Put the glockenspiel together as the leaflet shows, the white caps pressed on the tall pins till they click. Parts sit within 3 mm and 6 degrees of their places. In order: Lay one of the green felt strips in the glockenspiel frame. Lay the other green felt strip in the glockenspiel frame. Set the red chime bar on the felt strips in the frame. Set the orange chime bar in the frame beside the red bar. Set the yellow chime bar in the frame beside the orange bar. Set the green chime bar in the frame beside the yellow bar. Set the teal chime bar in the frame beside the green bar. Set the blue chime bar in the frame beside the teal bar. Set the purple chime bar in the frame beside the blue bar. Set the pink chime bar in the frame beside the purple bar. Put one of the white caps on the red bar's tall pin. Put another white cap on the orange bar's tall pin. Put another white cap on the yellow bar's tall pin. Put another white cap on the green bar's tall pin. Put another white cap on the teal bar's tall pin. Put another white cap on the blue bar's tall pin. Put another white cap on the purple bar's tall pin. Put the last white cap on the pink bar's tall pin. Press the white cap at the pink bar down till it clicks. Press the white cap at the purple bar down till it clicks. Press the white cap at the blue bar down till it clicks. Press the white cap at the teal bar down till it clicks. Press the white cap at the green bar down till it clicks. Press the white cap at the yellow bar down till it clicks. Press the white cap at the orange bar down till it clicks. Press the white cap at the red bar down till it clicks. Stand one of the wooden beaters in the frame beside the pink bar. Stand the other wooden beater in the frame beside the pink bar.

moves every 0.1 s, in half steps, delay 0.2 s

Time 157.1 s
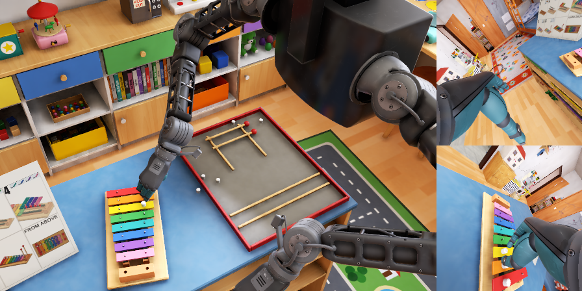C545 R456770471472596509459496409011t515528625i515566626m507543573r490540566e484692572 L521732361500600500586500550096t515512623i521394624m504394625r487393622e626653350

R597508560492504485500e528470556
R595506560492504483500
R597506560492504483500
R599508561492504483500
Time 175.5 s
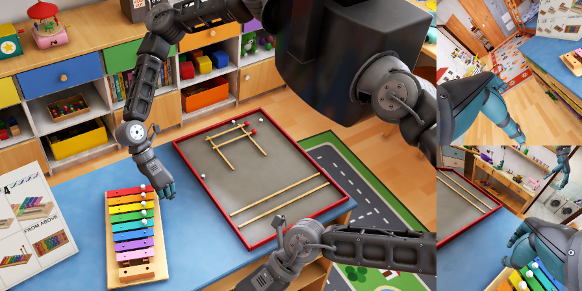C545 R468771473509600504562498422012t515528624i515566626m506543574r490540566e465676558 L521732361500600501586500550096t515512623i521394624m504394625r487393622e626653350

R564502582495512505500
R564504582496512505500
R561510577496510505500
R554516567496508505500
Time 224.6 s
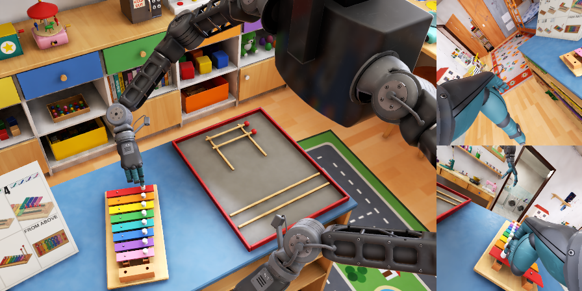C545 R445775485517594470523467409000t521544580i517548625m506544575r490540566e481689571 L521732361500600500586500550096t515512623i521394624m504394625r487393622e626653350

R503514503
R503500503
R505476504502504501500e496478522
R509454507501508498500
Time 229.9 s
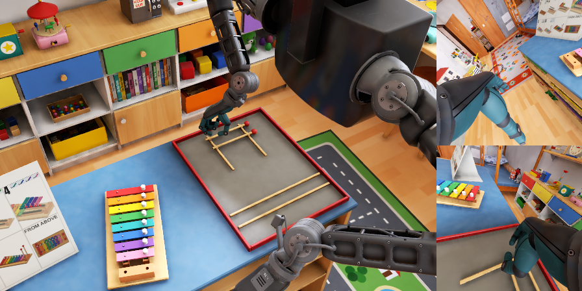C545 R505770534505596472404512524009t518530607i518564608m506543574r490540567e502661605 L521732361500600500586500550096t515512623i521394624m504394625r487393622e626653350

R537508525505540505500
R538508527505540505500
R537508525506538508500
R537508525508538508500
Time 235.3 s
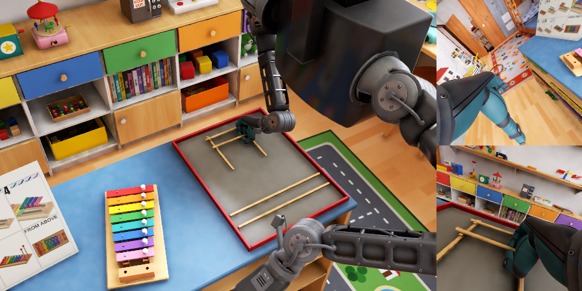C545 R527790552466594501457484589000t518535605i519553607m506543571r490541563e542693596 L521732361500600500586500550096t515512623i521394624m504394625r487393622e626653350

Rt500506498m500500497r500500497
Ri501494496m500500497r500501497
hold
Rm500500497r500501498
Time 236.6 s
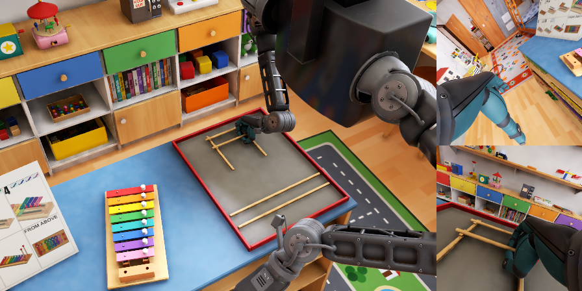C545 R527790552466594501457484589003t518532607i520555608m506544565r490542558e543693595 L521732361500600500586500550096t515512623i521394624m504394625r487393622e626653350

hold
R500500500t500501500m500500503r500499502
Rt500504500i499495500m500500508r500499507
R502498499t500504500i499495500
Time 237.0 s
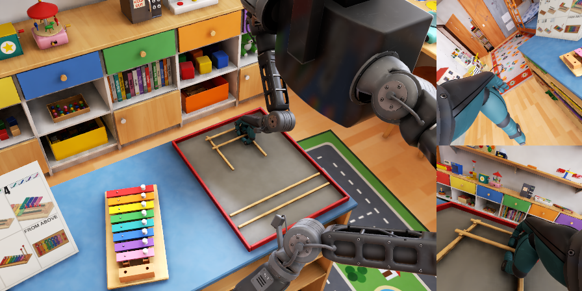C545 R527790552466594500457485589006t518531606i520560608m506544567r490542559e542692596 L521732361500600500586500550096t515512623i521394624m504394625r487393622e626653350

R502496501t500505500i499495500
Ri500495500
Rt500499500i500497500
Rt500500498i500498498m500500499
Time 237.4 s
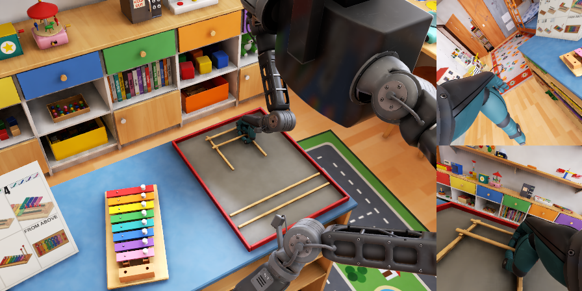C545 R527789552466594500457485589000t518535607i519555608m506544574r490541566e542692596 L521732361500600500586500550096t515512623i521394624m504394625r487393622e626653350

Rt500503497i501496496m500500497r500500497
Rt501506496i501496496
Rt501505498i501496498m500500497r500500497
Rt501505498i501495498m500500497r500500497
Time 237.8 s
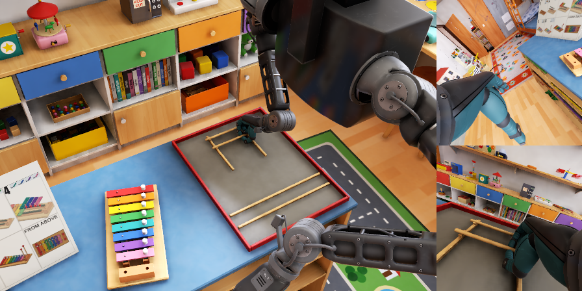C545 R527789552466594500457485589000t518535605i519554607m506544572r490541564e542692596 L521732361500600500586500550096t515512623i521394624m504394625r487393622e626653350

Rt500505499m500500497
Rt500504499i500496499
Rt500501499i500499499m500500501r500500501
Rt500499499i500501499m500500502r500500502
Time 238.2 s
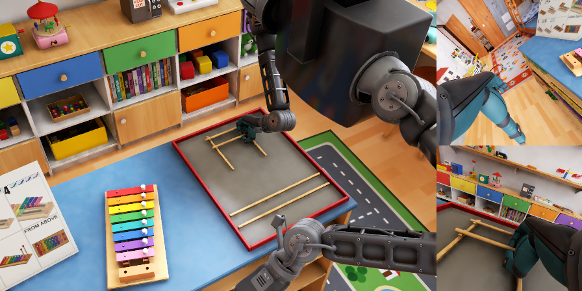C545 R527789552466594500457485589000t518535606i519553607m506544569r490541561e542692596 L521732361500600500586500550096t515512623i521394624m504394625r487393622e626653350

R500500500502500501500t500496500i500504499
Rt500496501
Rt500497501
Rt500501500i499504500m500500502r500500501
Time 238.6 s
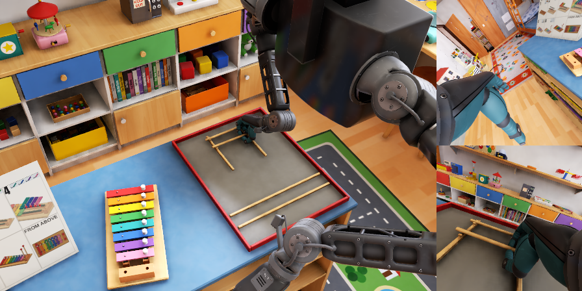C545 R527789552466594501457484589002t518533605i519556607m507544570r490541563e543692596 L521732361500600500586500550096t515512623i521394624m504394625r487393622e626653350

Ri499503501r500500502
Rt500505500i500496501m500500504r500500503
R500498500i501496501
R500496500t500504501i501495500
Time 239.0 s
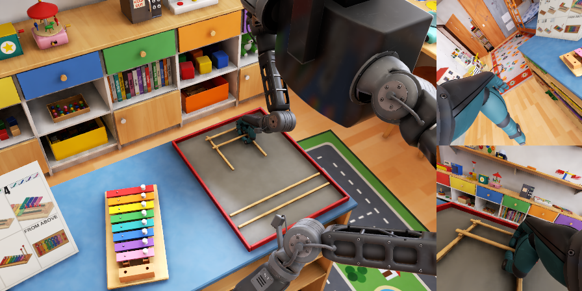C545 R527789552466594501457484589004t518533606i518560607m507544572r490541564e543692596 L521732361500600500586500550096t515512623i521394624m504394625r487393622e626653350

Rt500498501i501495500
Rt500499499i500499499
R500500500t500502498i500497498m500500498r500500499
Rt500507496i500497497m500500497r500500497
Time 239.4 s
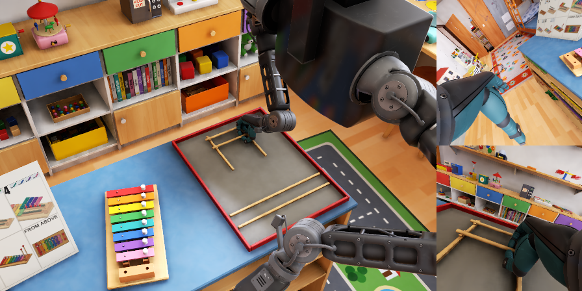C545 R527789552466594501457484589000t518533607i519554608m507544575r490541566e543692596 L521732361500600500586500550096t515512623i521394624m504394625r487393622e626653350

Rt501507497i501496498
Ri501495498m500500497r500500497
Rm500500497r500500497
Rm500500497
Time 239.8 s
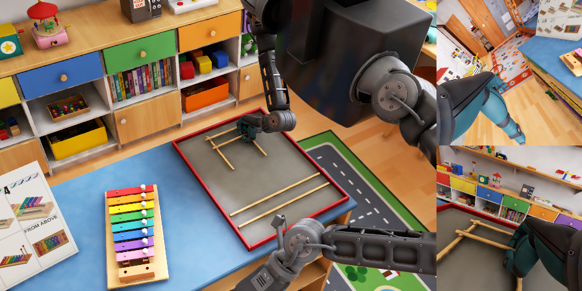C545 R528789552466594501457484589000t518536605i519554607m507544572r490541563e543692596 L521732361500600500586500550096t515512623i521394624m504394625r487393622e626653350

R500494500t501506498i501494497m500500497r500500497
R500472500m500500497r500501497
R498446499500498500500
R496424493502496501500m500500497r500501497
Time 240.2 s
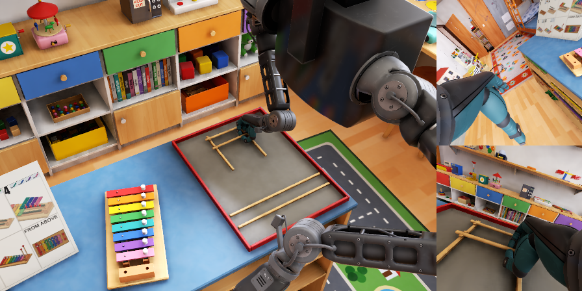C545 R528788552466594501457484589000t518536606i519554608m507544568r490541560e543692596 L521732361500600500586500550096t515512623i521394624m504394625r487393622e626653350

R490414483505492504500
R480418461513486506500m500500497r500501498e513494504
R470432444520478510500e544512485
R464454434526474511500e559530469
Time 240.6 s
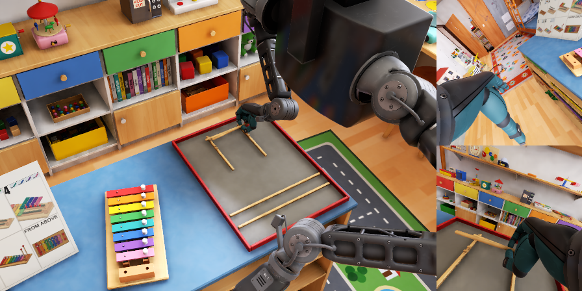C545 R525770548465594502452480585000t518536606i519554608m507544565r490542556e541686600 L521732361500600500586500550096t515512623i521394624m504394625r487393622e626653350

R464474430528472512500m500501499e556540457
R460486429527472514500e549544451
R460488429525472513500e545540450
R459490430526472511500e541534451
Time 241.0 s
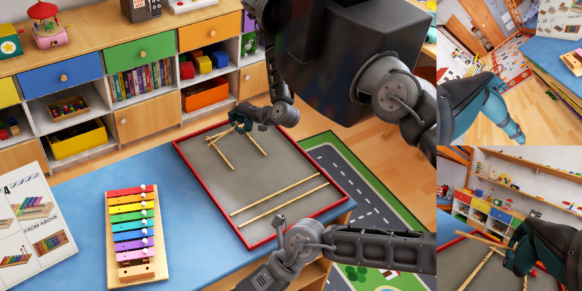C545 R517763535456589512439461569000t518536606i519554608m507545563r490543556e552694593 L521732361500600500586500550096t515512623i521394624m504394625r487393622e626653350

R461490431526470511500e538530453
R462490429526470511500e536528452
R462490429526470511500e528528454
R462490429526470511500e505528460
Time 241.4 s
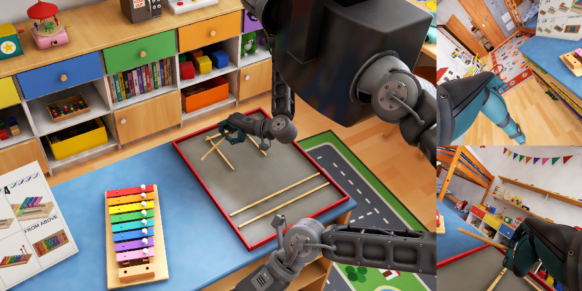C545 R510761522447583518432446550000t518536606i519553608m507545563r490543556e558699585 L521732361500600500586500550096t515512623i521394624m504394625r487393622e626653350

R459490430526470511500e483532466
R459490432526472511500e469532470
R461490433526472511500
R461490433526472511500
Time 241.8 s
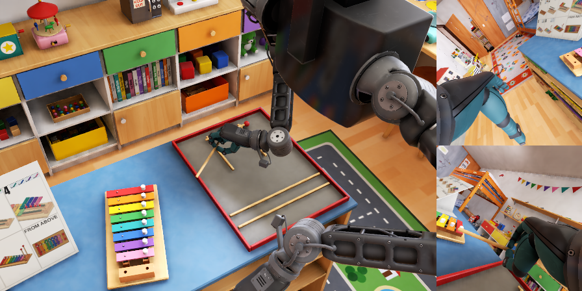C545 R501759508437575521429434524000t518536606i519553608m507545563r490543556e560705576 L521732361500600500586500550096t515512623i521394624m504394625r487393622e626653350

R461490431526470511500
R461490433526470511500
R461490433526470511500
R461490433526472509500
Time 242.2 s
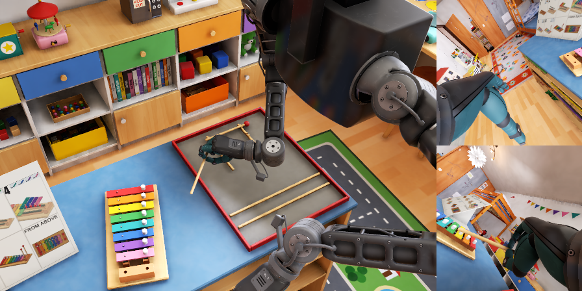C545 R492756492426564520434425493000t518536606i519553608m507545563r490543556e552712569 L521732361500600500586500550096t515512623i521394624m504394625r487393622e626653350

R461490433524472509500e455516483
R461488433524470511500
R458488434526470511500
R460490435526472509500
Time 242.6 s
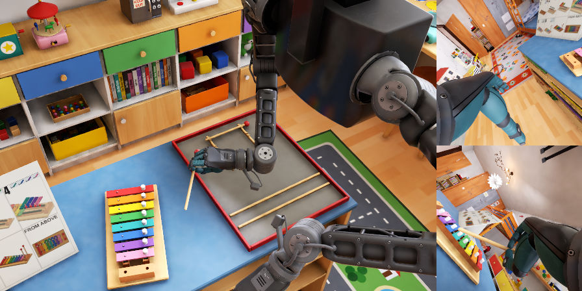C545 R483754478418554515444425466000t518536606i519553608m507545563r490543556e543715565 L521732361500600500586500550096t515512623i521394624m504394625r487393622e626653350

R460490435526472509500
R460490435526470511500
R458488434526470511500e448504485
R458490434526472509500e447504483
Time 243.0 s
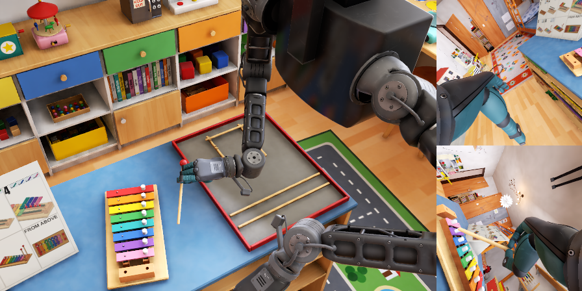C545 R475751464411545508459430442000t518536606i519554608m507545563r490543556e535717561 L521732361500600500586500550096t515512623i521394624m504394625r487393622e626653350

R458490434526472509500
R460490435526470509500
R460488435526470509500
R458488434526470509500
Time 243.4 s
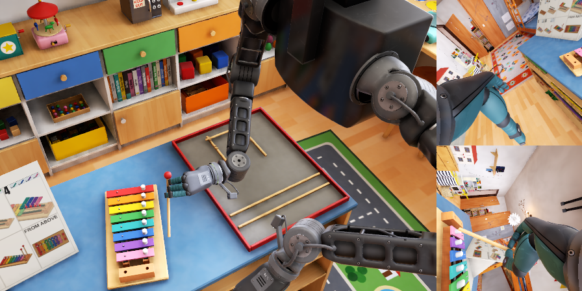C545 R467749451408539499475439425000t518536606i519554608m507545563r490543556e527718558 L521732361500600500586500550096t515512623i521394624m504394625r487393622e626653350

R458488434526472511500
R458488436526472511500
R460488437524470509500e445492474
R458488434524470509500e431486472
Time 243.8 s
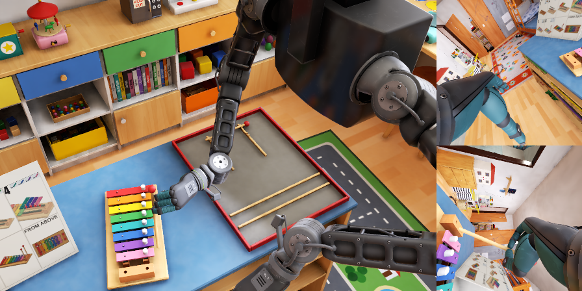C545 R458747437406532487497454411000t518536606i519554608m507545563r490543556e518718554 L521732361500600500586500550096t515512623i521394624m504394625r487393622e626653350

R458486434526472509500e428480467
R456486434528472510500
R458488434526470509500
R458490436524470509500e406454459
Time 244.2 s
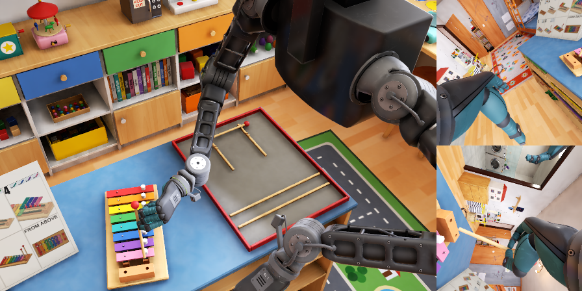C545 R449744421409529472521474406000t518536606i519554608m507545563r490543556e502714545 L521732361500600500586500550096t515512623i521394624m504394625r487393622e626653350

R462496442524474509500e395440458
R468514460519482507500e423450462
R482532476512488503500e462474471
R496528491e488490484
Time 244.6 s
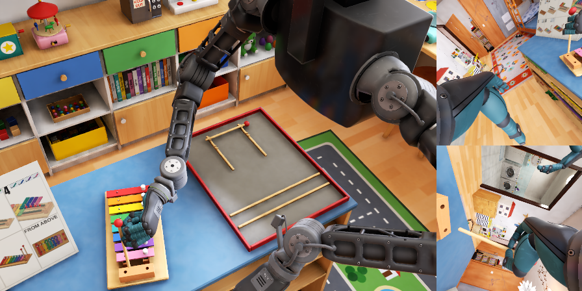C545 R441743409412528461539491408000t518536606i519554608m507545563r490543556e484705536 L520732361500600500586500550096t515512623i521394624m504394625r487393622e626653350

Re495496495
hold
hold
R500504500504500501500
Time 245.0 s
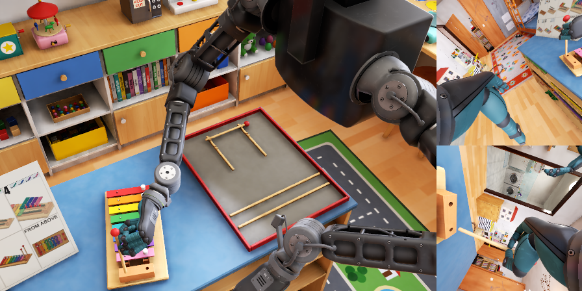C545 R441747408414529459541493409000t518536606i519554608m507545563r490543556e483704534 L521732361500600500586500550096t515512623i521394624m504394625r487393622e626653350

R500506500507500504500
R499506502507500504500e483484495
R501508502507500504500e481482495
hold
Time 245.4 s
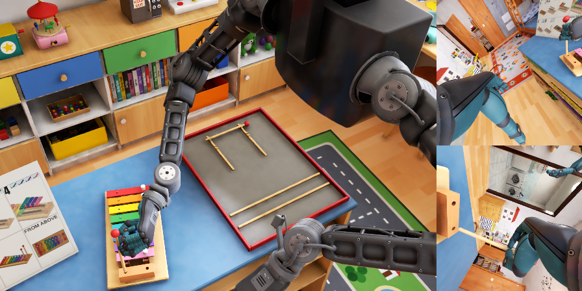C545 R441748408413529460541498409000t518536606i519554608m507545563r490543556e481702534 L521732361500600500586500550096t515512623i521394624m504394625r487393622e626653350

hold
hold
R500500500t499505497i501494496
R502502499e495496496
R502506499e491494493
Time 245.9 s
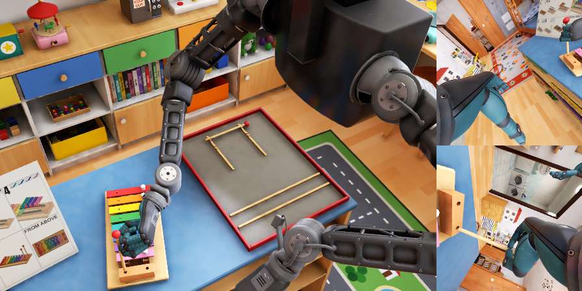C545 R441749408413529460541500409000t518536606i519554608m507545563r490543556e479701533 L521732361500600500586500550096t515512623i521394624m504394625r487393622e626653350

R501506498e491492493
R500506500e495494496
R500504500
R502506501
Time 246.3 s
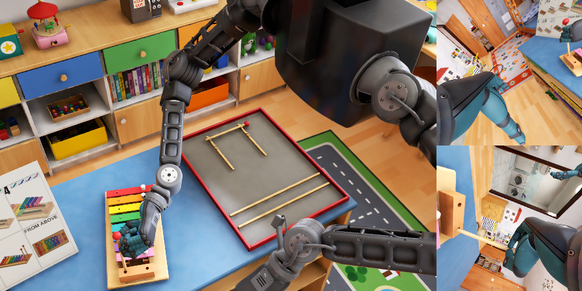C545 R441750408413529461541500409000t518536606i519553608m507545563r490543556e478699532 L521732361500600500586500550096t515512623i521394624m504394625r487393622e626653350

R502506501
R500506500
R500500500
hold
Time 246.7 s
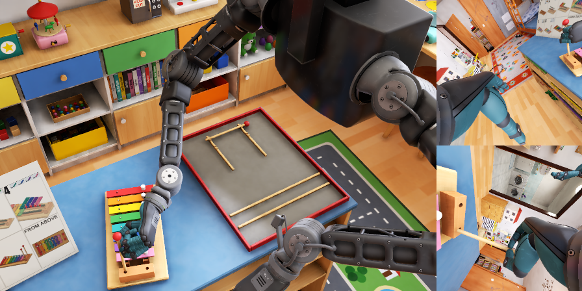C545 R441750408413528460541500409000t517536605i519554608m507545563r490543556e478699532 L521732361500600500586500550096t515512623i521394624m504394625r487393622e626653350

hold
R500498500
hold
hold
R500494500
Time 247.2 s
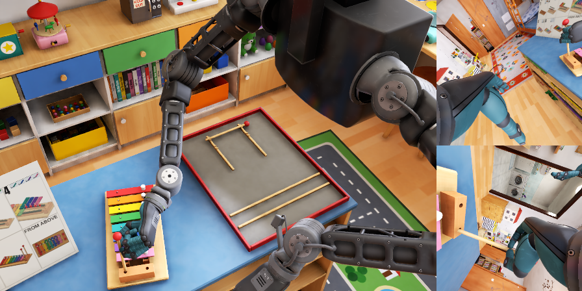C545 R441750408413529461541500409000t517536605i519553608m507545563r490543556e478699532 L521732361500600500586500550096t515512623i521394624m504394625r487393622e626653350

R500490500
hold
hold
R500500500
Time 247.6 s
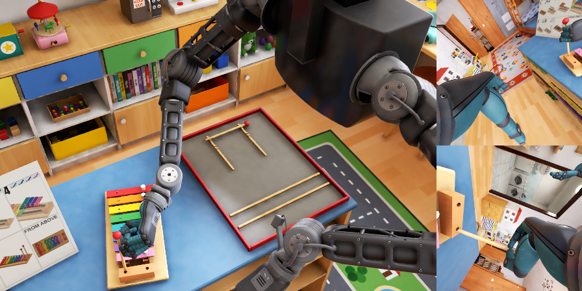C545 R441749408413529460541500409000t517536605i519553608m507545563r490543556e477699532 L521732361500600500586500550096t515512623i521394624m504394625r487393622e626653350

hold
Rt501505499
R496500499497500497500
R494502498495500495500
R496502499497500495500
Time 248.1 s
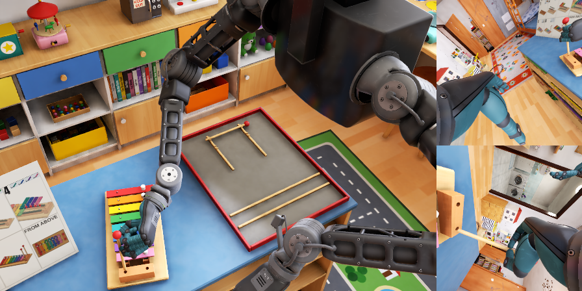C545 R441749408413529460541499409000t517536606i519553608m507545563r490543556e477699532 L521732361500600500586500550096t515512623i521394624m504394625r487393622e626653350

hold
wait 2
R500502500
R500504500
R500506500
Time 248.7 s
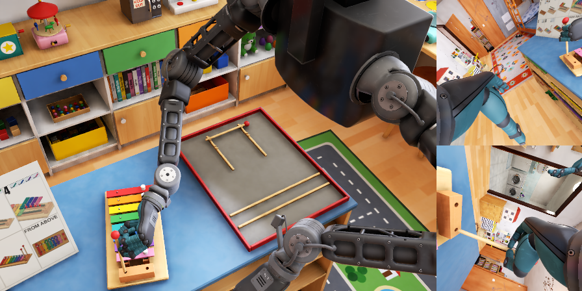C545 R440749408414530460541497409000t517536606i519554608m507545563r490543556e477699532 L521732361500600500586500550096t515512623i521394624m504394625r487393622e626653350

R500506500
R500506500
R500504500
R500504500
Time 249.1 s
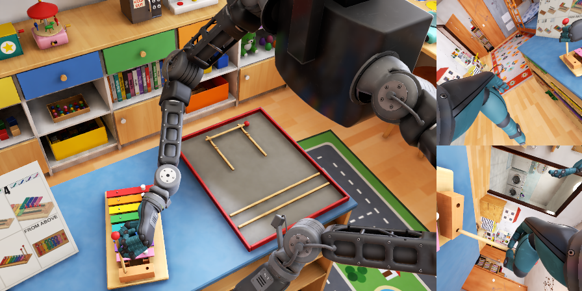C545 R440750408414530460541497409000t517536606i519554608m507545563r490543556e478700532 L521732361500600500586500550096t515512623i521394624m504394625r487393622e626653350

R499506502
R500506500
R500504500
R500502500
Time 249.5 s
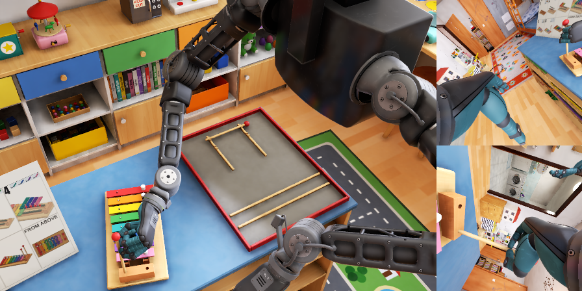C545 R440751408414530460541497409000t517536606i519554608m507545563r490543556e479700532 L521732361500600500586500550096t515512623i521394624m504394625r487393622e626653350

hold
hold
R500502500
hold
hold
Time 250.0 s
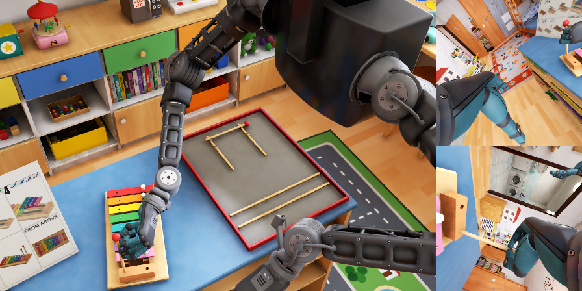C545 R440752408414530460541497409000t517536606i519554608m507545563r490543556e479700532 L521732361500600500586500550096t515512623i521394624m504394625r487393622e626653350

Rt502505498
R500504500
R500508500
R500512500
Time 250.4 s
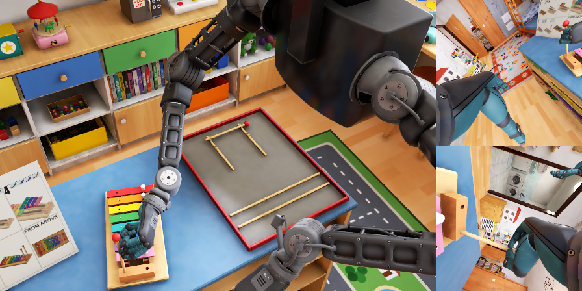C545 R440752408414530460541497409000t517536606i519553608m507545563r490543556e479701532 L521732361500600500586500550096t515512623i521394624m504394625r487393622e626653350

R499512502499500502500
R501512502498500501500
R503512503498500501500
R503512503498500501500
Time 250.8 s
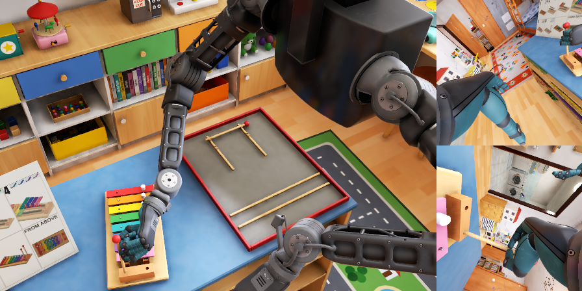C545 R440754408413530460541497409000t518536606i519553608m507545563r490543556e480701531 L521732361500600500586500550096t515512623i521394624m504394625r487393622e626653350

R501510502498500501500
R501510502498500501500
R502510501498500501500
R500508500
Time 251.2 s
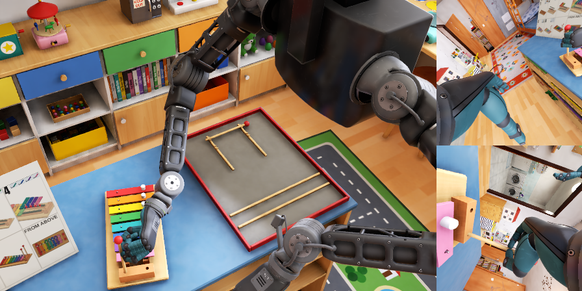C545 R441757409413528459541495409000t518536606i519553608m507545563r490543556e482703531 L521732361500600500586500550096t515512623i521394624m504394625r487393622e626653350

R500506500
R499506502
R502500501
hold
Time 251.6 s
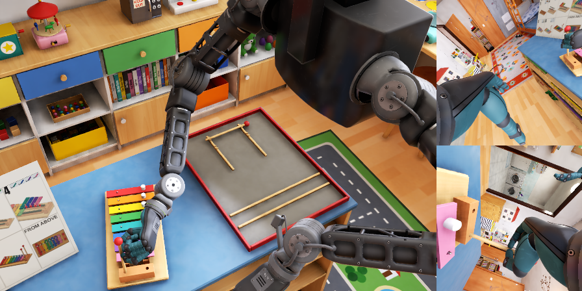C545 R441758409413527459541495409000t517536606i519554608m507545563r490543556e483704531 L521732361500600500586500550096t515512623i521394624m504394625r487393622e626653350

hold
hold
hold
hold
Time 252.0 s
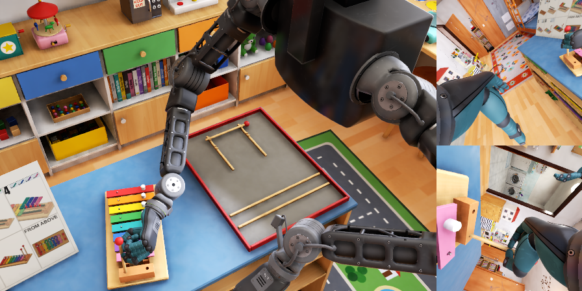C545 R441758409413527459541495409000t518536606i519553608m507545563r490543556e483704531 L521732361500600500586500550096t515512623i521394624m504394625r487393622e626653350

R499500504
R501500504
R501500504
hold
hold
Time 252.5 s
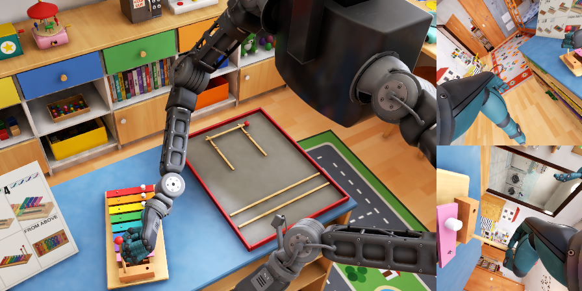C545 R441758409413527459541495409000t518536606i519553608m507545563r490543556e483704531 L521732361500600500586500550096t515512623i521394624m504394625r487393622e626653350

hold
R499502498t501503499i501495496
R498504493t501502499i501496497
R496504493t501501500i501497498m500500502r500500501
R497504495i500498499m500499503r500499502
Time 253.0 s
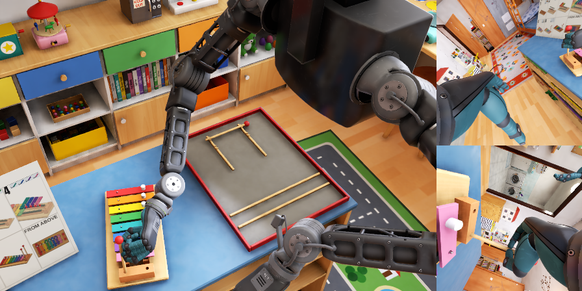C545 R441758409413527459541495409000t518536606i519554608m507545563r490543556e483704531 L521732361500600500586500550096t515512623i521394624m504394625r487393622e626653350

R499504498t500501500m500499504r500499503
Ri500499499m500499504r500499504
Rm500500504
Rr500499503
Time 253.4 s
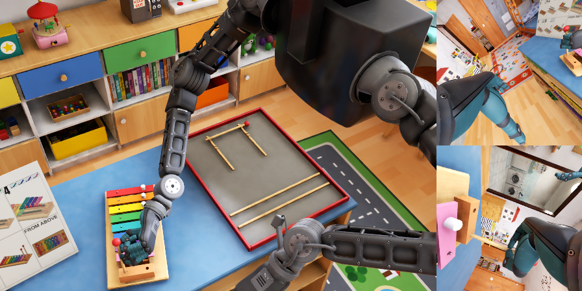C545 R440758408413527459541495409000t518536606i519554608m507544566r490542558e483704530 L521732361500600500586500550096t515512623i521394624m504394625r487393622e626653350

Rt501500500m500500502r500499502
Rm500500502r500499502
R502500499r500500502
hold
Rt499500500m499500501
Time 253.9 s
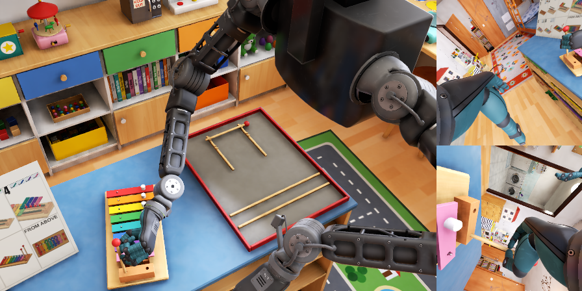C545 R440758408413527459541495409000t518535606i519554608m507544570r490540563e483704530 L521732361500600500586500550096t515512623i521394624m504394625r487393622e626653350

hold
hold
Ri500499500
Rt501500500i500501500m501500500
